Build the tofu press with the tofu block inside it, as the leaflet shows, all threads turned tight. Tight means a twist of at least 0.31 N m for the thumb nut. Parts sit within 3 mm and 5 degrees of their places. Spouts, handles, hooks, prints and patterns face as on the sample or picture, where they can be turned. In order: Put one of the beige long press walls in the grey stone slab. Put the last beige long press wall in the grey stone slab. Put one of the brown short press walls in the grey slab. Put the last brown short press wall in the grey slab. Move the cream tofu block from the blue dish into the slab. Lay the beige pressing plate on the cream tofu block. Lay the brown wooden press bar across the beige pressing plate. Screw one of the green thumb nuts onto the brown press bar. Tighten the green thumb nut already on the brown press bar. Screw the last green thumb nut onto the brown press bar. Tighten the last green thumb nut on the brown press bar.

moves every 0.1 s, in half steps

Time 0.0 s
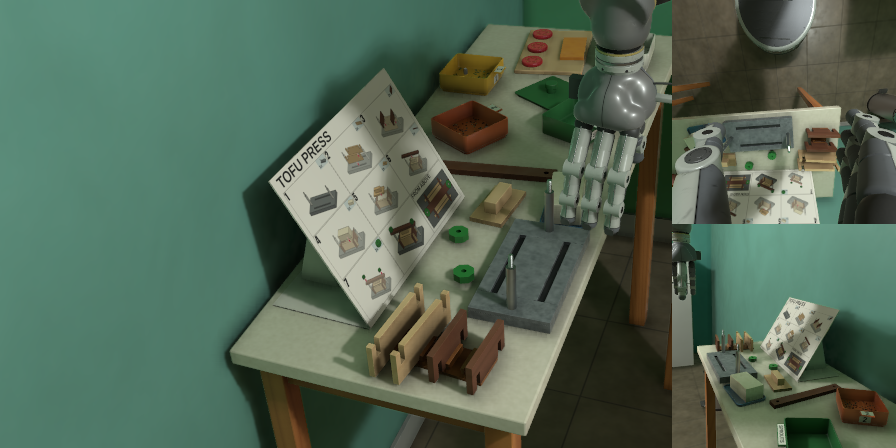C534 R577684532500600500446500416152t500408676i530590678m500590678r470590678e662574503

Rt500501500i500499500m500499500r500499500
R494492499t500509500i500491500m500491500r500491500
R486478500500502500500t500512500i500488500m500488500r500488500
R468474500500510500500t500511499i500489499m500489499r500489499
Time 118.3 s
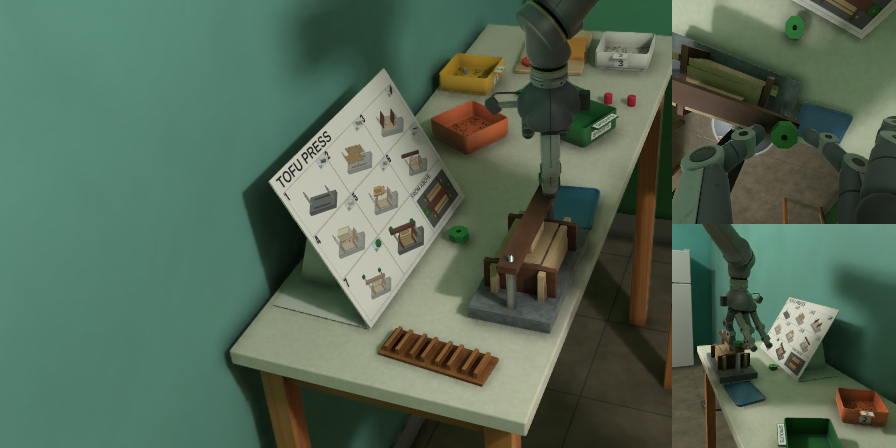C534 R566719598500600501502499600050t500462676i530623658m500535678r470624657e608582540

R502500499499392498500i500502498
R502498499499394498500
R500498500498394501500i500503497
R501500502498392501500
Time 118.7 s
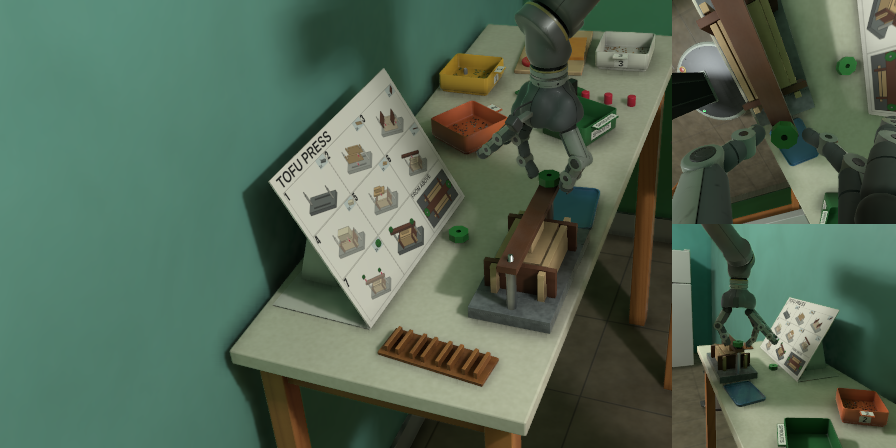C534 R566719598500600500428500570050t500462676i530623659m500535678r470624657e612581544

R501500502500392500500
R500500500500392500500
R500500500500392500500
R500500500500394500500
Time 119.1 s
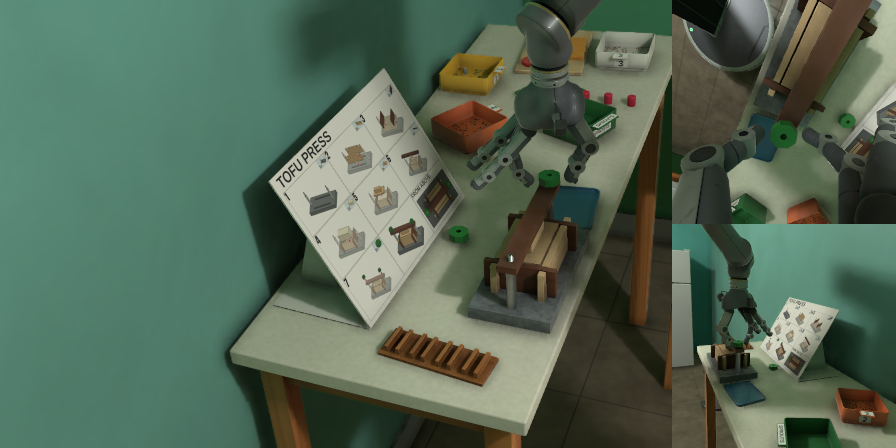C534 R566719598500600500400500494050t500462676i530622659m500535678r470624657e616581548

R500500500499394498500
R500500500499392498500
R500500500498392501500
R500500500498392501500
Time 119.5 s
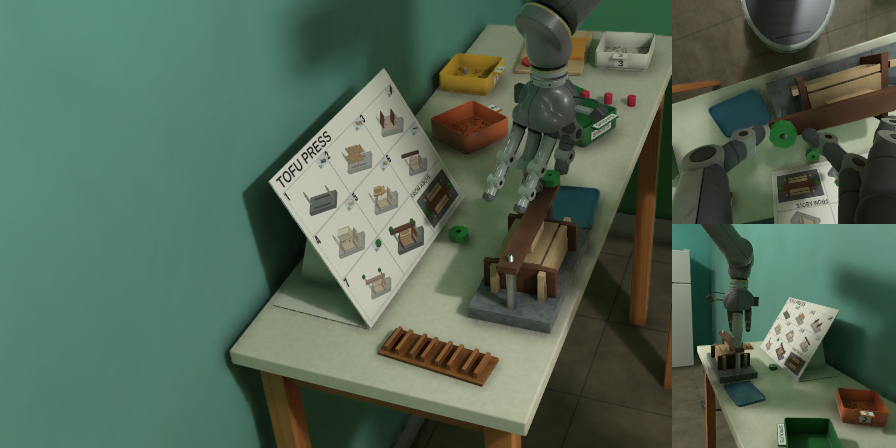C534 R566719598500600500437500422050t500462676i530622659m500535678r470624657e620581552

R502500499500392500500
R500500500500394500500
R500500500500392500500
R500500500500392500500
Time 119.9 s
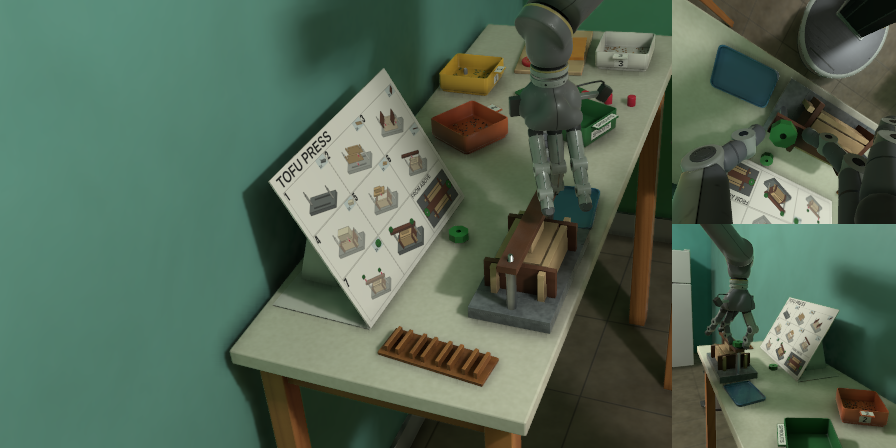C534 R566719598500600500515500401050t500462676i530622659m500535678r470624657e625582556

R500500500500400500500
R500500500500438500500
hold
hold
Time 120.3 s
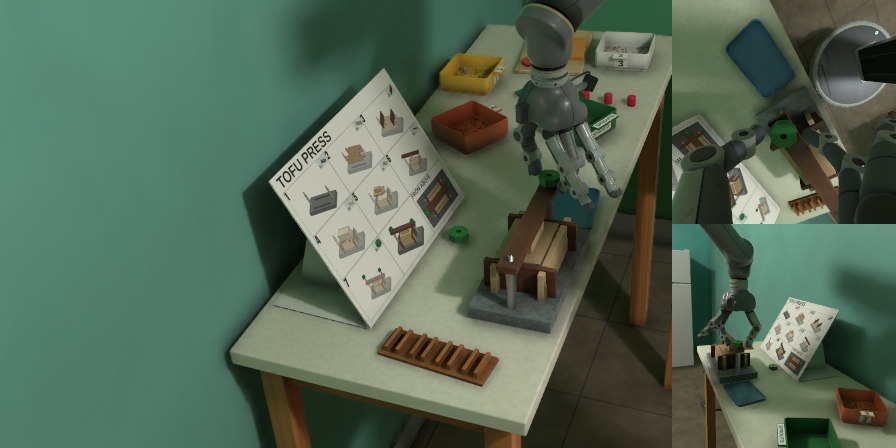C534 R566719598500600500551500414050t500462676i530622659m500535678r470624657e627583558

hold
R500498500t500508500i500502498m500492500
R500498500498502501500t500512500m500488500
Rt500501500m500499500
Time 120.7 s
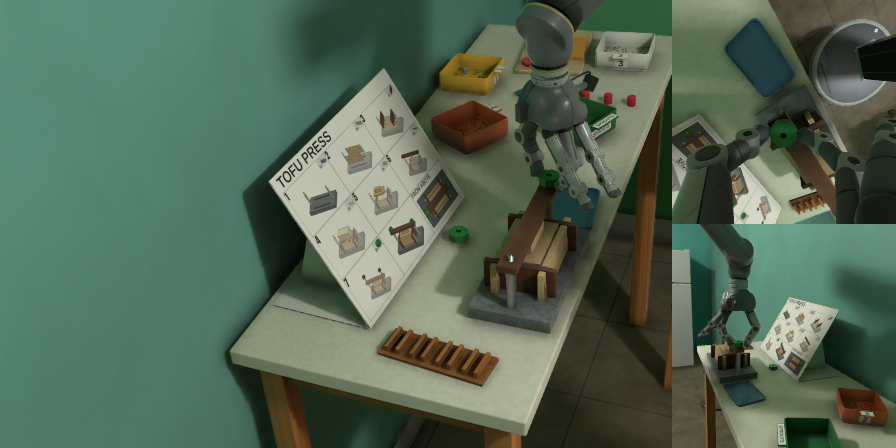C534 R566719598500600500550500413035t500469676i530622660m500527678r470624657e627583558

R500500500500510500500t500505499i500502498m500493498r500499501
R500500500500546500500t500509498i500499501m500487496r500496504
R500500500500584500500t500515496i500495504m500478493r500492507
R500500500500602500500i500492506r500491507
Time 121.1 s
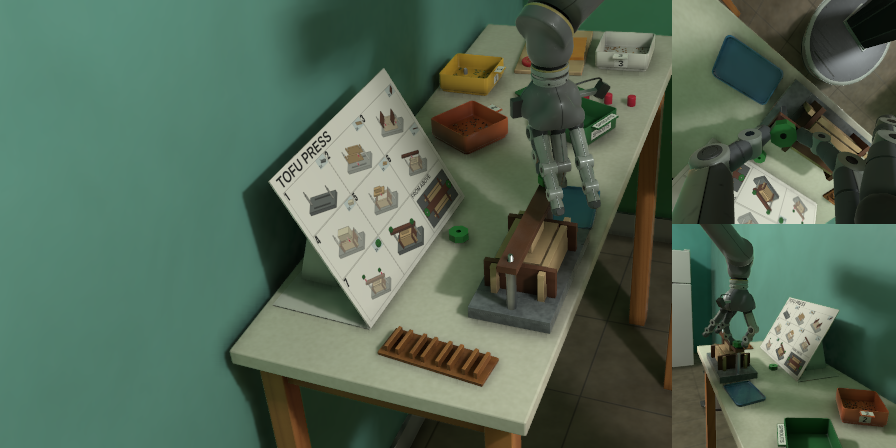C534 R566719598500600500508500400031t500471676i530618663m500525677r470619662e626582557

R500500500499608498500t500514496i500492506r500492506
R500500500499610498500i500492506r500492506
R500500500500608500500i500492505r500492505
R502498499502608499500t500513496i500494504r500492505
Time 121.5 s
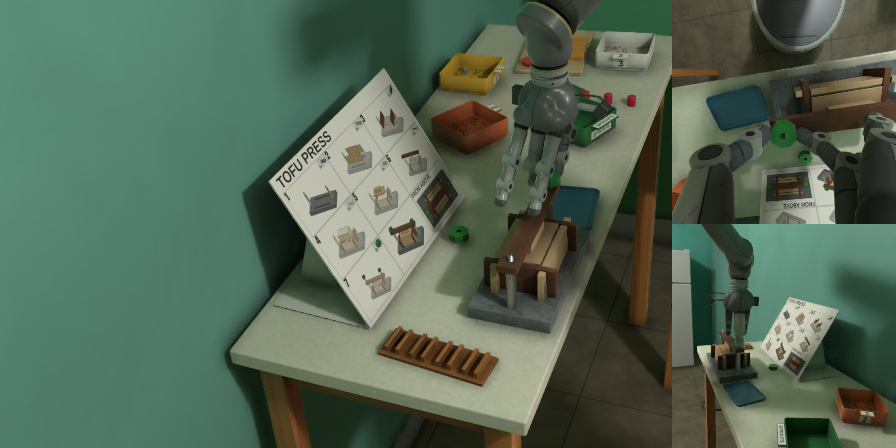C534 R566719598500600500432499427031t500471676i530607671m500525677r470608670e621581553

R501500497500608500500
R501500497500608500500i500496502r500494503
R501498497499608498500i500497501r500494503
R501500497499608498500i500497501r500494503
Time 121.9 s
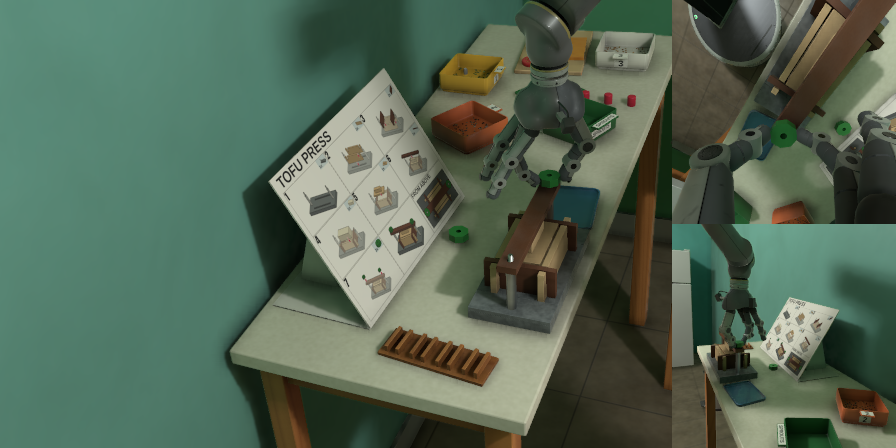C534 R566719598500600499400500501031t500471676i530603673m500525677r470601673e617581549

R501500497500608500500i500496502r500494503
R501498497500608500500i500494503r500495502
R501500497499608498500
R501500497499608498500
